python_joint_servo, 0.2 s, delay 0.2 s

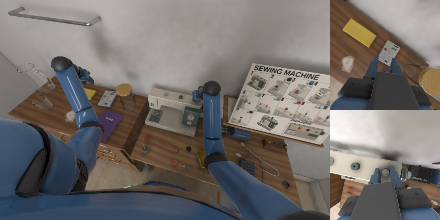R joints -14 27 99 1 -95 -1, 652 -73 292, 49 14 -86, 27 -96 0, 30. L joints 40 40 90 9 -100 -14, 588 598 357, 46 19 -87, 37 -93 0, 36. Torso joints 689. Base. Camera 102 15 886, 57 12 -81, 20 -98 0
right.servo_j([-0.237, 0.467, 1.736, 0.018, -1.664, -0.025])
right.gripper.move(0.030)
left.servo_j([0.700, 0.691, 1.569, 0.158, -1.754, -0.249])
left.gripper.move(0.036)
torso.move(0.689)
base.move(0.000, 0.000, 0.000)

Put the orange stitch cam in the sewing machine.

right.servo_j([-0.243, 0.428, 1.906, 0.039, -1.803, -0.050])
right.gripper.move(0.054)
left.servo_j([0.700, 0.691, 1.571, 0.158, -1.755, -0.248])
